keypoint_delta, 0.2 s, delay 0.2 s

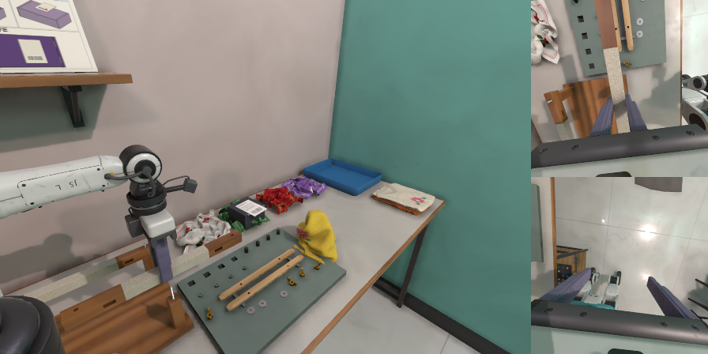R 355 202 27, 0 100 0, 66 0 -75, 128. L -230 421 418, -1 100 -1, 65 0 -76, 25. Base. Head 49 24. Camera 616, 0 41 91, 100 0 0

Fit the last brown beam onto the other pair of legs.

R498499498500500501500500501 L498499498486500520517499483 B400500501
